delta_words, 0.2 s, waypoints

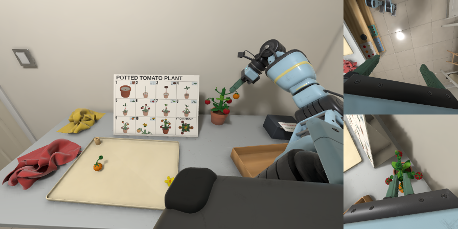R 298 259 648, -49 85 21, 40 0 92, 13. L -414 52 -243, 0 100 0, -50 0 -87, 110. Base. Head -60 32. Camera 463, 0 53 85, 100 0 0

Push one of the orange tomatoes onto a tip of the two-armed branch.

R down 2 tipaway 0 open 11 L right 0 tipaway 0 B500500500 E502500
